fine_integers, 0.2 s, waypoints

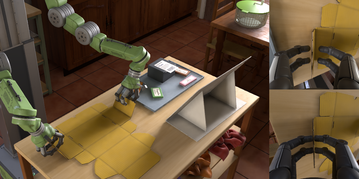R 589 -205 42, 0 40 -91, -1 91 40, 0, tips 18 -8 129, 18 6 130, -18 6 130, -18 -8 130. L 587 208 42, 0 -41 -91, 1 -91 41, 19, tips 18 18 131, 18 -17 131, -18 -17 131, -18 17 131. Base. Camera 1498 -717 1068, -55 60 -59, 73 69 3
58903,-20502,4203,-113,30737,6482,0,1842,-772,12902,1842,635,12975,-1842,638,12987,-1842,-798,12997,58726,20842,4187,27220,102,33,1886,1842,1796,13080,1842,-1690,13088,-1842,-1688,13079,-1842,1701,13099,0,0,0

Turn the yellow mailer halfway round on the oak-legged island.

58887,-20501,4205,-123,30740,6477,0,1842,335,12153,1842,-1192,11636,-1842,-1365,11512,-1842,1282,11530,58711,20844,4185,27219,101,37,2338,1842,2026,13088,1842,-1883,13089,-1842,-1994,13083,-1842,2002,13105,-5,9,2
